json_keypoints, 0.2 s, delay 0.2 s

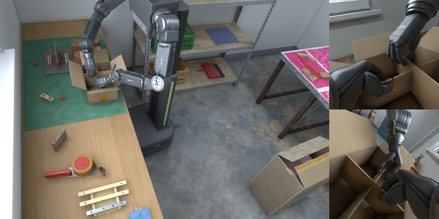R 390 -99 125, -1 -3 -100, 11 99 -3, 0, tips 12 33 104, 18 44 104, 4 44 104, -10 58 102, -23 59 92. L 375 -19 106, -9 -49 -87, -99 17 0, 7, tips 17 -29 105, 18 -49 105, 3 -49 105, -11 -50 102, -23 -57 92. Base. Camera 730 1180 1336, -39 -52 -76, -87 48 12
{"right": {"points": [390.9, -94.8, 245.3, 388.8, -108.8, 125.7, 391.0, -88.9, 125.1], "thumb": [11.5, 32.7, 104.5], "index": [17.6, 44.5, 104.2], "middle": [3.9, 43.7, 103.6], "ring": [-10.4, 57.7, 102.3], "little": [-23.0, 59.3, 91.8]}, "left": {"points": [385.1, 40.0, 209.9, 361.0, -16.7, 106.0, 388.1, -21.4, 106.0], "thumb": [17.2, -28.9, 104.9], "index": [17.9, -49.1, 105.4], "middle": [3.3, -48.8, 105.5], "ring": [-10.9, -50.2, 101.9], "little": [-23.3, -57.0, 91.7]}, "base": [0.0, 0.0, 0.000]}

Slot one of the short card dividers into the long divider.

{"right": {"points": [390.5, -94.2, 225.8, 388.5, -108.3, 106.3, 390.7, -88.4, 105.6], "thumb": [13.5, 42.5, 101.1], "index": [17.2, 39.6, 102.3], "middle": [4.0, 39.3, 101.4], "little": [-22.9, 59.1, 91.8]}, "left": {"points": [385.1, 39.9, 209.8, 360.7, -16.8, 106.0, 388.4, -21.6, 105.9], "thumb": [17.2, -28.8, 104.9], "middle": [3.2, -49.1, 105.4], "ring": [-10.9, -50.0, 101.8], "little": [-23.3, -56.9, 91.7]}, "base": [-0.2, 0.1, 0.000]}
